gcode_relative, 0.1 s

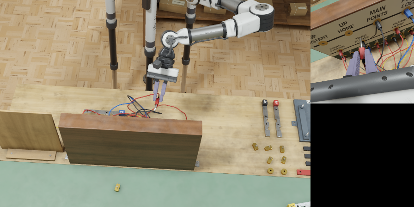R 465 -500 269, 34 -63 -70, -87 -49 1, 14. Base. Camera 1041 -1205 1596, -36 43 -83, 74 67 3

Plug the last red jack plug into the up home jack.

G91 G1 X9.4 Y-6.5 Z-10.4 A-0.3 B0.1 C2.9 S0.0
